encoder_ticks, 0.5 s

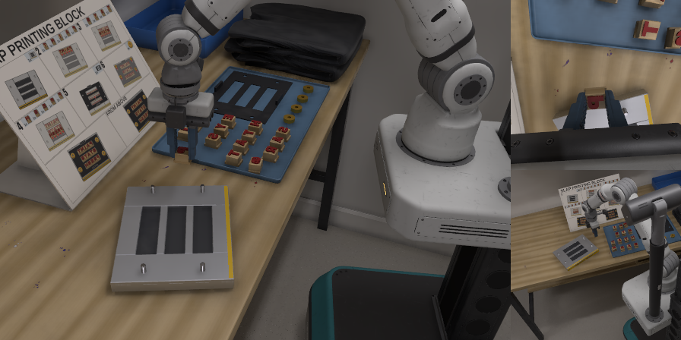R joints -17 32 102 0 47 -69, 575 152 76, 0 -1 -100, -100 6 0, 25. Torso joints 434. Camera 397 988 655, 4 -81 -59, -100 -8 5
1860,2408,3204,2043,2583,1258,25,434

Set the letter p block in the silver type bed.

1753,2510,3021,2047,2656,1221,19,434
